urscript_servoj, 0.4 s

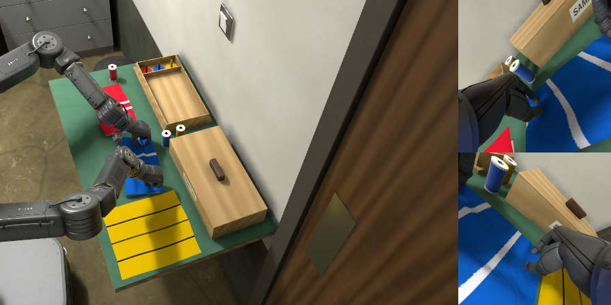R joints 97 15 -116 88 -124 58 -92, 592 -7 13, 1 0 -100, 100 4 1, 8, tips 12 25 105, 13 55 105, 6 36 63, -8 34 55, -18 33 50. L joints 94 43 -112 101 50 -57 78, 584 169 13, 0 0 -100, -100 -4 0, 1, tips 13 -30 104, 13 -50 105, 5 -37 60, -8 -34 54, -18 -33 49. Torso joints 620. Base. Camera 455 -906 1335, 25 58 -78, 96 -27 11
servoj([1.6936, 0.2672, -2.0252, 1.5436, -2.1563, 1.0060, -1.6092]) # right
rq_move(229) # right
set_thumb([0.012, 0.025, 0.105]) # right
set_index([0.013, 0.055, 0.105]) # right
set_middle([0.006, 0.036, 0.063]) # right
set_ring([-0.008, 0.034, 0.055]) # right
set_little([-0.018, 0.033, 0.050]) # right
servoj([1.6395, 0.7419, -1.9470, 1.7710, 0.8735, -0.9981, 1.3695]) # left
rq_move(252) # left
set_thumb([0.013, -0.030, 0.104]) # left
set_index([0.013, -0.050, 0.105]) # left
set_middle([0.005, -0.037, 0.060]) # left
set_ring([-0.008, -0.034, 0.054]) # left
set_little([-0.018, -0.033, 0.049]) # left
set_torso([0.620])
set_base([0.000, 0.000, 0.0000])

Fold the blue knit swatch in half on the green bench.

servoj([1.7387, 0.3029, -2.0092, 1.5847, -2.1177, 1.0224, -1.6407]) # right
rq_move(149) # right
set_thumb([0.013, 0.004, 0.104]) # right
set_index([0.013, 0.070, 0.105]) # right
set_middle([0.005, 0.036, 0.063]) # right
set_ring([-0.008, 0.034, 0.056]) # right
servoj([1.6765, 0.7401, -1.9251, 1.7961, 0.9159, -1.0408, 1.3556]) # left
rq_move(177) # left
set_thumb([0.013, -0.010, 0.104]) # left
set_index([0.013, -0.069, 0.106]) # left
set_middle([0.005, -0.037, 0.062]) # left
set_ring([-0.008, -0.034, 0.055]) # left
set_base([0.000, 0.000, 0.0001])
